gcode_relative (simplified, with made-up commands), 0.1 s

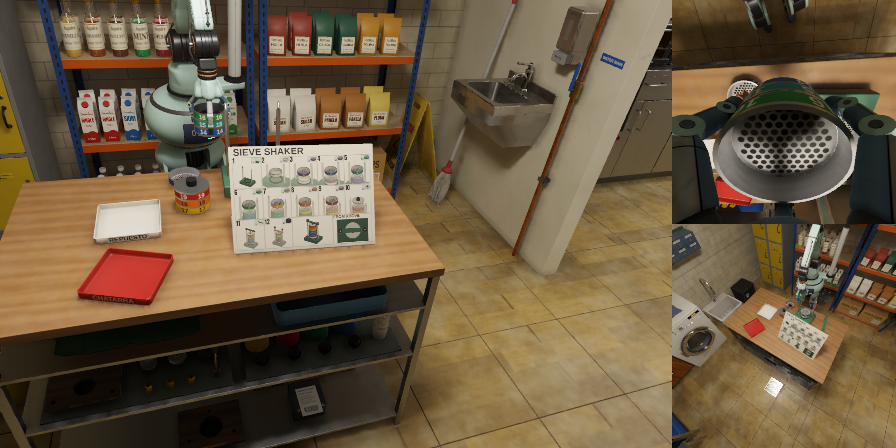R 329 -54 206, 0 -1 -100, 75 66 -1, 99, tips 0 -58 146, 50 28 147, -50 28 146. Base. Camera 1791 -581 879, -66 49 -57, 55 83 8

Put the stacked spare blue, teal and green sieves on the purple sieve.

G91 G1 X1.7 Y18.4 Z-0.8 A0.0 B0.0 C0.0 S83.7
